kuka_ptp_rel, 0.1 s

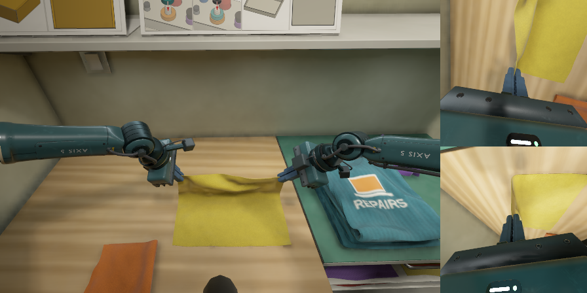R joints 87 51 -112 92 -72 34 111, 536 -182 925, 28 51 -81, -94 -3 -34, 2. L joints 89 38 -110 97 -105 47 -27, 535 119 929, 33 -26 -91, -94 -1 -34, 2. Torso joints 458. Base. Head 0 40. Camera 114 0 1395, 77 0 -64, 0 -100 0

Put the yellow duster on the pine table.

R: PTP_REL {A1 0.41, A2 0.97, A3 -1.49, A4 2.36, A5 -3.06, A6 -1.74, A7 2.81}
R: GRIP(0.0)
L: PTP_REL {A1 -0.47, A2 0.67, A3 -0.42, A4 1.79, A5 -2.43, A6 -0.22, A7 1.98}
L: GRIP(0.0)
